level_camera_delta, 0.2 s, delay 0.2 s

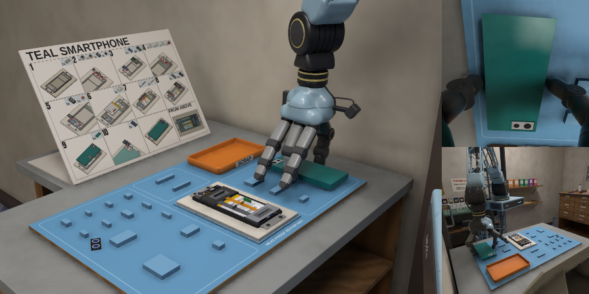R 180 414 943, 0 100 0, -66 0 -75, 81, tips 0 -53 176, 30 125 157, 0 51 178, -30 124 157. Camera 1308, 0 37 93, 100 0 0

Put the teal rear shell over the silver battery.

R500500500500500500490t500505499i500500500m500495499r500500500
